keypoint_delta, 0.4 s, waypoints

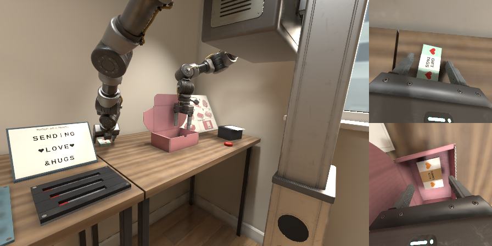R -4 193 929, -4 100 3, 72 5 -69, 87. L -408 277 865, -42 71 57, 81 0 58, 80. Base. Camera 299, 1 19 98, 100 -5 0

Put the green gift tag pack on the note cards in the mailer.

R500493500501501500501499500 L500502500471500477531500520
